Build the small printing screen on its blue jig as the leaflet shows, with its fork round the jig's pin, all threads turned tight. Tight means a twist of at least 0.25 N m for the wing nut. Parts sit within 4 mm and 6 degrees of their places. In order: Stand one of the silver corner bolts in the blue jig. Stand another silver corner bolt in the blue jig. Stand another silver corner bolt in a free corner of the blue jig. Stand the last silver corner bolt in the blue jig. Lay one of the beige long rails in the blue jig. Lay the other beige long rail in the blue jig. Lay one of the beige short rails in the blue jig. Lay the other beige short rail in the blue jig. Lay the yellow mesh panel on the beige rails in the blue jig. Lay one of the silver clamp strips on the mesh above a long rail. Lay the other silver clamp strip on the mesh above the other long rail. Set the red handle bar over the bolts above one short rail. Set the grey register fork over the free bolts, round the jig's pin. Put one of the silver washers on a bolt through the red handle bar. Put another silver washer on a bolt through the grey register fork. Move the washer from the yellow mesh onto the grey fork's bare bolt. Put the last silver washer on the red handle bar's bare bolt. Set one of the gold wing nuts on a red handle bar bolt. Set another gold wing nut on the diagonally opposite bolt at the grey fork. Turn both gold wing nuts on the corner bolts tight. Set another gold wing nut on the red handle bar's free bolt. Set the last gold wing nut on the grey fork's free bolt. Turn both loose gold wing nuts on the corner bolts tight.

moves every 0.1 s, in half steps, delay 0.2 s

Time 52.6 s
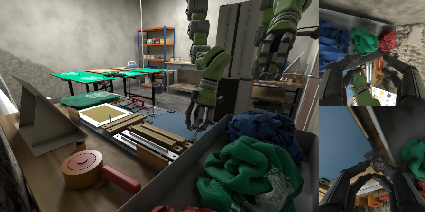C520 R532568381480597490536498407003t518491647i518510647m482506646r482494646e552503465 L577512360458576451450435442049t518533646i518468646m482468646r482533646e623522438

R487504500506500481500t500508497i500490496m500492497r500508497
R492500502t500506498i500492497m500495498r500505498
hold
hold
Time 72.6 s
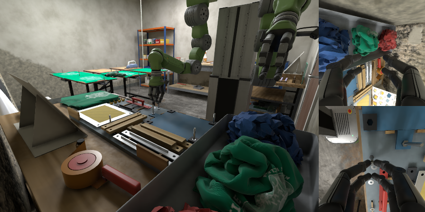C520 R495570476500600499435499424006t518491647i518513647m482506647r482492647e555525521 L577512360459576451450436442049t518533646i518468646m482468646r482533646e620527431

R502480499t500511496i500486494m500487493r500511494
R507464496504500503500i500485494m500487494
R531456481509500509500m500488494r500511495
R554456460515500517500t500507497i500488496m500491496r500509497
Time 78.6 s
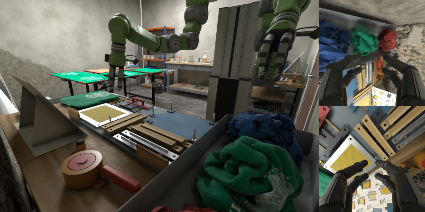C520 R446537421483599496523500403016t519484647i518516647m482516646r482484647e509486476 L577512360459576451450436442049t518533646i518468646m482468646r482533646e620527431

R479524488
R493526495
R501520497499498503500
R502510499
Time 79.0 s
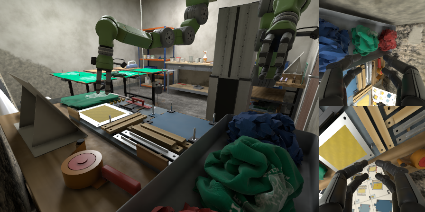C520 R437541416481598493533500406016t519484647i518516647m482516646r482484647e505483474 L577512360459576451450435442049t518533646i518468646m482468646r482533646e621527431

R501504502498500501500
hold
hold
hold
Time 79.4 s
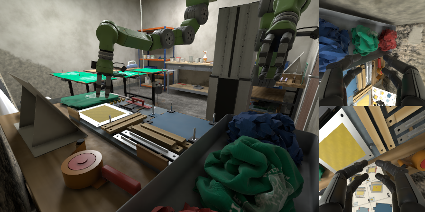C520 R437543416481598493534500406016t519484647i518516647m482516646r482484647e505484474 L577512360459576451450436442049t518533646i518468646m482468646r482533646e621527431

hold
hold
R504498503
hold
R504496503
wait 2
R502500504
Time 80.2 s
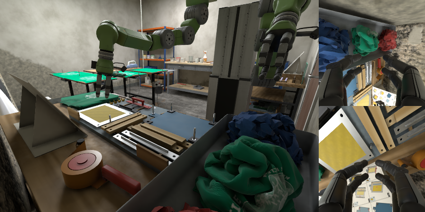C520 R437543416481598493534499406016t519484647i518516647m482516646r482484647e506485474 L577512360459576451450436442049t518533646i518468646m482468646r482533646e620527431

R502508504e498506496 L501508502e499506498
R501524502e498520496 L501524502e500522500
R503540501e498532496 L501540502e502536504
R503546501e498538496 L501546502e504540507
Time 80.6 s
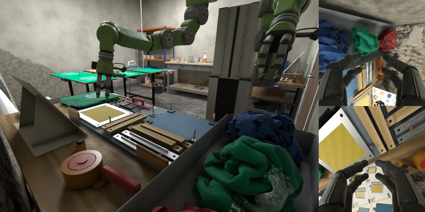C520 R437546416481598493534500406016t519484647i518516647m482516646r482484647e506487474 L577515360459576451450436442049t518533646i518468646m482468646r482533646e621530432

R501542502e498536496 L501542502e502538504
R501534502e498534496 L501534502e499536498
R502530504e499534498 L502530504e497534495
R504532503e499534498 L502532504e498534496
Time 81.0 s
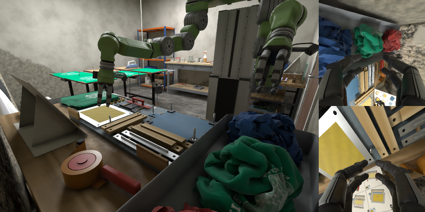C520 R437555416481598493534500406016t519484647i518516647m482516646r482484647e505495474 L577524360459576451450436442049t518533646i518468646m482468646r482533646e621538433

R504534503e498532496 L503534501e498534496
R504528503e498530496 L503528501e496532491
R501512502e496520497 L501512502e494522487
hold
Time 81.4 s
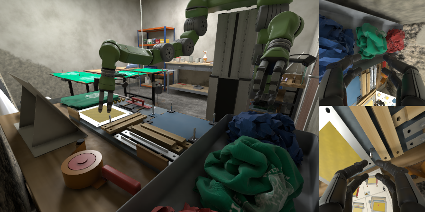C520 R437563416481598493534500406016t519484647i518516647m482516646r482484647e506503474 L577531360459576451450436442049t518533646i518468646m482468646r482533646e621546432

L501498502
hold
hold
hold
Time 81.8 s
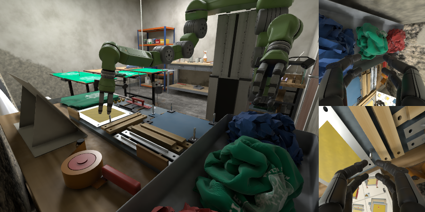C520 R437563416481598493534499406016t519484647i518516647m482516646r482484647e506504474 L577531360458576451450435442049t518533646i518468646m482468646r482533646e620547431

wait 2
R504508505
R505518506501500502500
R504526505
R504526503t500504500i500497500m500498500r500504500
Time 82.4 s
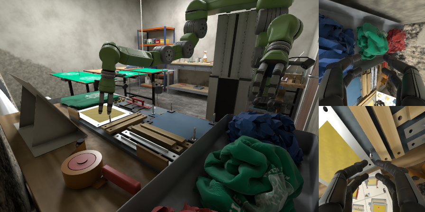C520 R437564416481598493534500406016t519484647i518516647m482516646r482484647e506505474 L577532360459576451450436442049t518533646i518468646m482468646r482533646e620547431

R503522501t500506500i500495500m500495500r500506500
R501512502t500506500i500495500r500506500
R502504504t500506500i500495500m500495500r500506500
R502500504t500506500i500495500m500495500r500506500
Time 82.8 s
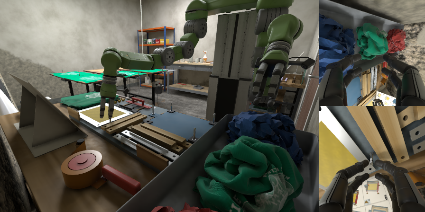C520 R438569416480598493534500406008t519488647i518513647m482513646r482488647e506507474 L577532360459576451450436442049t518533646i518468646m482468646r482533646e620547431

Rt500501499i500499499m500495500r500506499
Rm500495500
Rt500506498i500494498m500497499r500504498
Rt500511497i500488496m500492496r500510496
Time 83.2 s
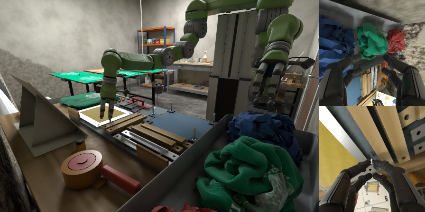C520 R438570416480598493534500406005t519491647i518512647m482508647r482494647e506507474 L577531360459576451450435442049t518533646i518468646m482468646r482533646e621547431

R503496501t500514494i500482493m500486492r500515492
R504484503t500514494i500480491m500485492r500517492
R506468504500502500500r500516492
R522452505502512504500
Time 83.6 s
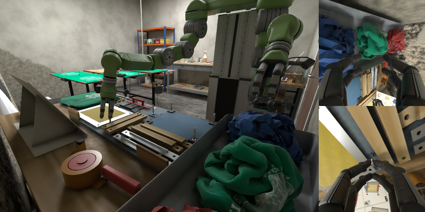C520 R438569416480598493534500406002t519493647i518511647m482506646r482495646e506507474 L577532360459576451450436442049t518533646i518468646m482468646r482533646e620547431

R543446506502524508500
R569464509503540514500
R589484510504554518500
R601496511505560520500
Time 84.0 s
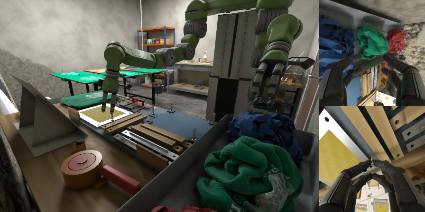C520 R444560417475597496521502402002t519493647i518511647m482506646r482496646e514511475 L577532360459576451450436442049t518533646i518468646m482468646r482533646e621547431

R601500511503562521500
R598502510503562521500
R597502511505560520500
R589502510507556519500
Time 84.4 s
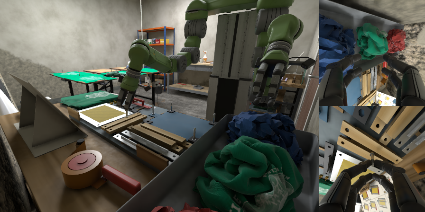C520 R464559419463592512478504403002t519493647i518511647m482506646r482496646e529518476 L577532360459576451450436442049t518533646i518468646m482468646r482533646e620547431

R580502510506550517500
R562508508503538512500
R543518506502526508500
R522522505500516504500
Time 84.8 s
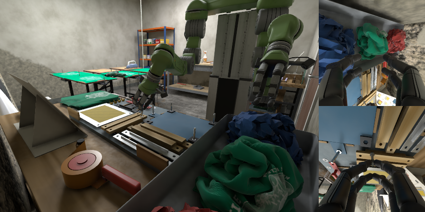C520 R482559421459586530442501418002t519493647i518511647m482506646r482496646e537518473 L577532360459576451450436442049t518533646i518468646m482468646r482533646e620547431

R511522504501508502500
R504516505
R502508504
hold
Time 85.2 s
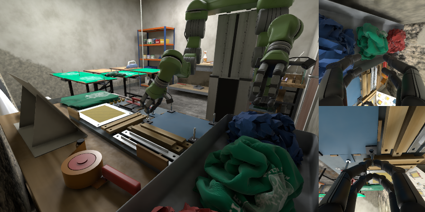C520 R486564422460584535434500425002t519493647i518511647m482506646r482496646e539520472 L577532360459576451450436442049t518533646i518468646m482468646r482533646e620547431

R499500503
hold
hold
hold
hold
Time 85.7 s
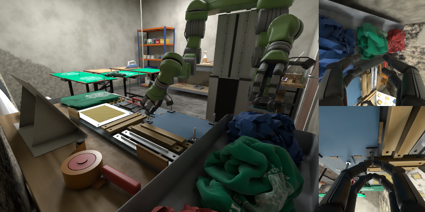C520 R486565422460584535434500425002t519493647i518511647m482506646r482496646e538520472 L577532360459576451450436442049t518533646i518468646m482468646r482533646e620547431

hold
R499498503
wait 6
R504500505495504504500
R508502507493508508500
R505504506496506506500
R502504504
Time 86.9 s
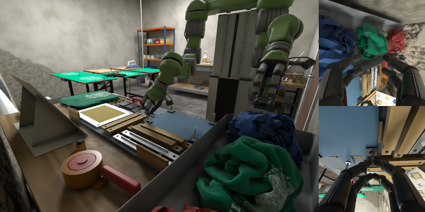C520 R487565422459584534433497426002t519493647i518511647m482506646r482496646e539521473 L577532360459576451450436442049t518533646i518468646m482468646r482533646e620547431

R501502502496500497500
R501500502494500492500
R495500507488500486500
R490500512483500479500
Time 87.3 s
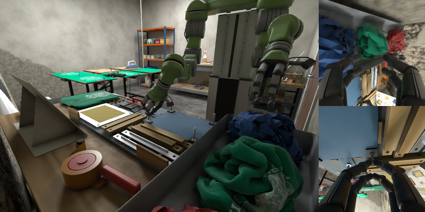C520 R487566422459585533432495427002t519493647i518511647m482506646r482496646e539522474 L577532360458576451450436442049t518533646i518468646m482468646r482533646e620547431

R486502516479502475500
R486502516478500473500
R487504515481500478500
R490504512487500486500e486502516
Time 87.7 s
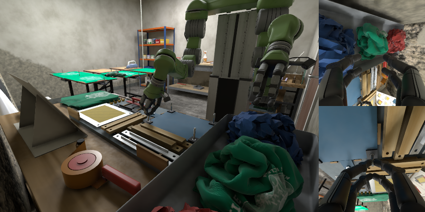C520 R485567424473594522431497428002t519493647i518511647m482506646r482496646e535524479 L577532360458576451450435442049t518533646i518468646m482468646r482533646e620547431

R495504507494500492500e493498508
Re496498500
hold
hold
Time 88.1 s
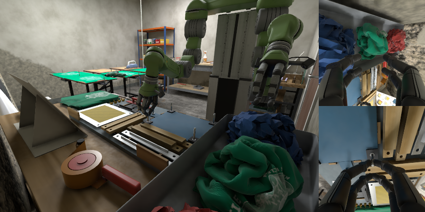C520 R484568425483598514431498428002t519493647i518511647m482506646r482496646e533525482 L577532360459576451450436442049t518533646i518468646m482468646r482533646e621547432

Rt500509496i500485494m500489495r500512494
R499500503t500503498i500495498m500496498r500504498
Rt500499500i500501500m500501500r500499500
Rt500499500i500501500m500501500r500499500
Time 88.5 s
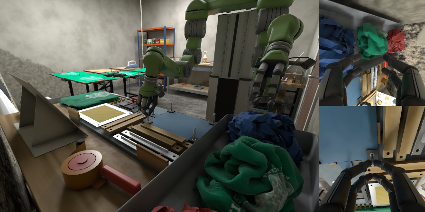C520 R484568425482597514431498428003t519493647i518512647m482507646r482495646e533525482 L577532360459576451450436442049t518533646i518468646m482468646r482533646e621547432

Rt500499500i500502500m500501500r500498500
R501496502t500501500i500499500m500499500r500500499
R501482502t500497500i500503500m500503500r500497500
R501468502t500491499i500507499m500509500r500490500
R503468501502492499500t500486499i500512499m500515500r500485500
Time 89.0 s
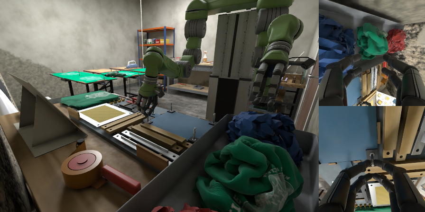C520 R483568425482597514431498428007t519491648i518514648m482508646r482493646e533524481 L577532360459576451450436442049t518533646i518468646m482468646r482533646e621547432

R504476498503482496500t500485499i500515499m500517500r500482500
R504486494504466494500i500510500m500511501
R504494489506448490500i500503500m500506500
R505500487507438488500
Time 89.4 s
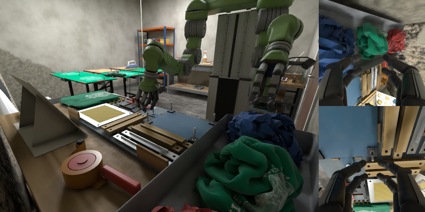C520 R484562425483598513438500422035t519475647i518527647m482524646r482477646e532521481 L577532360459576451450435442049t518533646i518468646m482468646r482533646e621547432

R506500484507434488500
R506498484505434488500
R506498486505432488500
R507498488506432490500e496478493 Le498500496
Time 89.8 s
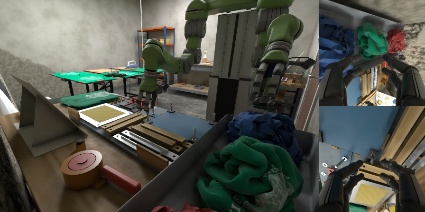C520 R485562421486598511480508402039t519473646i518528647m482527646r482472646e532518479 L577532360459576451450436442049t518533646i518468646m482468646r482533646e621547432

R506498486506432490500
R506498486505432488500
R506498484504434489500
R506498484503434492500
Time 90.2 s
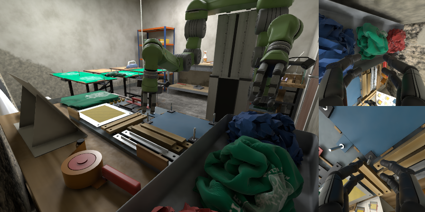C520 R486562417488599510531513406039t519473646i518528647m482528646r482472646e531513477 L577532360458576451450435442049t518533646i518468646m482468646r482533646e620547431

R506498486503432492500
R506498486503432492500
R506498486503432492500
R506498486503432492500
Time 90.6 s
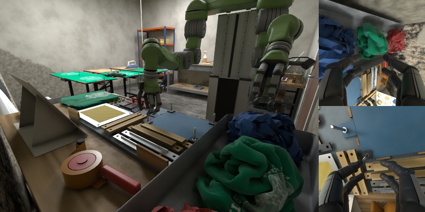C520 R487562413491599507573511433039t519473646i518528647m482528646r482472646e531511475 L577532360459576451450436442049t518533646i518468646m482468646r482533646e620547431

R505498487501432493500
R505498487501432493500
R506498486501432493500
R506498484499432494500e495478489 Le498500496
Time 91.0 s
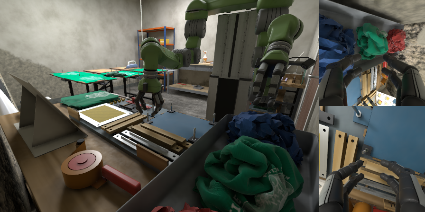C520 R489562410494600505597507478039t519473646i518528647m482528646r482472646e530508473 L577532360459576451450436442049t518533646i518468646m482468646r482533646e621547431

R506500486499432494500
R506498486499432494500
R506498486497434495500
R505498488497436495500
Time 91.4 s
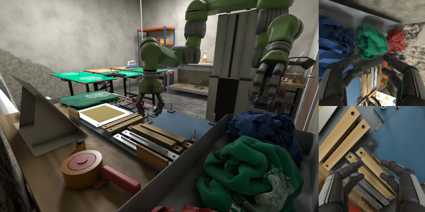C520 R490562406497600503596502528039t519473646i518528647m482528646r482472646e529503471 L577532360459576451450436442049t518533646i518468646m482468646r482533646e620547431

R505502488498442496500e496502491
R505516491498454496500
R504530494497468499500
R502540499497482499500
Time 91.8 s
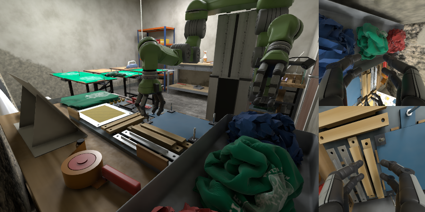C520 R491563403499600501574499567039t519473646i518528647m482528646r482472646e528503470 L577532360459576451450436442049t518533646i518468646m482468646r482533646e620547431

R501540502499492498500
R501528502500496500500
R501514502
R501504502498500501500
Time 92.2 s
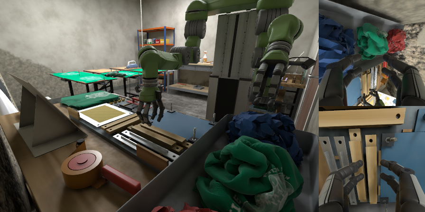C520 R491571402501600501565499576039t519473646i518528647m482528646r482472646e528506469 L577532360459576451450436442049t518533646i518468646m482468646r482533646e620547431

hold
hold
hold
hold
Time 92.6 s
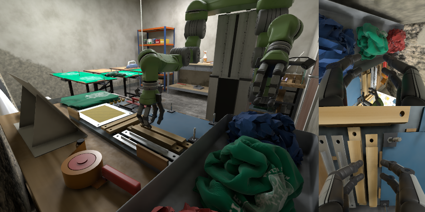C520 R491572402500600500564500576039t519473646i518528647m482528646r482472646e528507469 L577532360459576451450436442049t518533646i518468646m482468646r482533646e620547431

hold
R504500507
R508500512
R508508512
R504514509
R503514505500502500500
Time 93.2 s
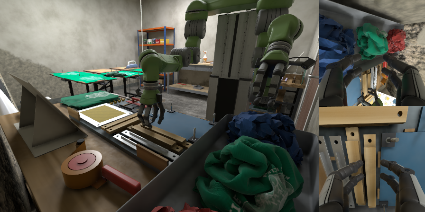C520 R492573403500600500564500576039t519473646i518528647m482528646r482472646e529508471 L577532360459576451450436442049t518533646i518468646m482468646r482533646e620547431

R501510502
R502508504
R504508509
R507510510
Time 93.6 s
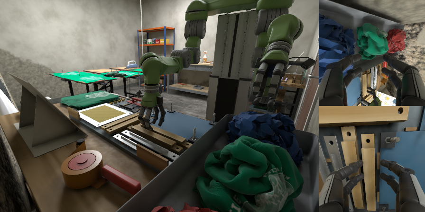C520 R492575403500600500565500576039t519472646i518528647m482528646r482472646e529510471 L577532360459576451450436442049t518533646i518468646m482468646r482533646e620547431

R507512510t499500500i500497500m500498500
R504512507i500491500m500492500r500500501
R496502497t500504499i500494499m500494499r500505499
Rt500514496i500482493m500482494r500519494
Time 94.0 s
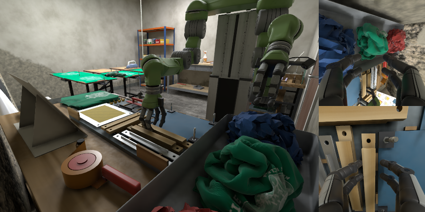C520 R493577404500600500565500576037t518471647i518524647m482525646r482472646e530511472 L577532360458576451450435442049t518533646i518468646m482468646r482533646e620547431

Rt500523492i500472486m500472487r500531487
Rt500522491i500471485m500472486r500532486 L501498502
hold
hold
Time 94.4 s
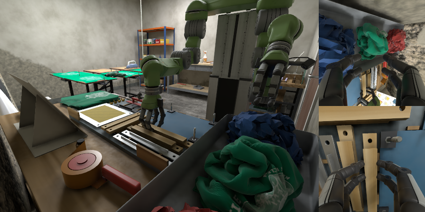C520 R493577404500600500565500576024t518478645i518518644m482518644r482478645e530511472 L577532360459576451450436442049t518533646i518468646m482468646r482533646e620547431

hold
R500480504
R500462504
R502446504
